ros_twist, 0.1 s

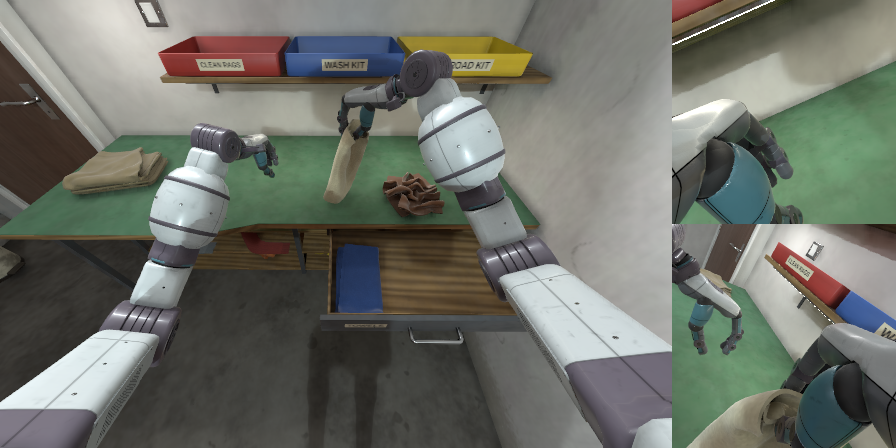R 851 -41 1077, 17 22 -96, 62 73 28, 5, tips 18 47 151, 28 71 154, 6 74 154. L 882 226 943, 23 -20 -95, -97 0 -24, 32, tips 21 -32 153, 30 -84 155, 6 -85 154. Base. Head 0 49. Camera 210 0 1402, 66 0 -75, 0 -100 0

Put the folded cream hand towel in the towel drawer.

right_twist: {linear: {x: -0.068, y: -0.054, z: 0.020}, angular: {x: -0.06, y: -0.05, z: -0.42}}
right_gripper: {position: 0.000}
right_thumb: {thumb_x: 0.000, thumb_y: 0.000, thumb_z: 0.000}
right_index: {index_x: 0.000, index_y: 0.000, index_z: 0.000}
right_middle: {middle_x: 0.000, middle_y: 0.000, middle_z: 0.000}
left_twist: {linear: {x: 0.000, y: 0.000, z: 0.000}, angular: {x: 0.00, y: 0.00, z: 0.00}}
left_gripper: {position: 0.032}
left_thumb: {thumb_x: 0.000, thumb_y: 0.000, thumb_z: 0.000}
left_index: {index_x: 0.000, index_y: 0.000, index_z: 0.000}
left_middle: {middle_x: 0.000, middle_y: 0.000, middle_z: 0.000}
cmd_vel: {linear: {x: 0.000, y: 0.000}, angular: {z: 0.00}}
head: {pan: 0.00, tilt: 0.00}
